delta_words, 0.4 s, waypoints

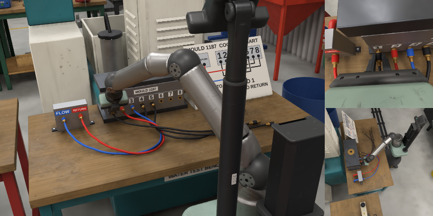R -237 705 1359, -19 82 55, 95 0 32, 17. Camera 774, -1 46 89, 100 3 0

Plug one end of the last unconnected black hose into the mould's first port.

R left 4 away 13 tipaway 0 close 16
